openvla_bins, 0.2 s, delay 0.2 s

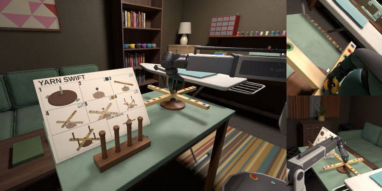R 189 -29 928, -1 93 36, 68 -26 69, 21, tips 16 30 121, 24 64 123, 6 66 123, -8 28 65, -17 30 57. Base. Camera 400, 0 -93 -36

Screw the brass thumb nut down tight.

128 128 128 127 131 130 15 128 128 128 128 128 128 128 128 128 128 128 128 128 128 128 128 128 128
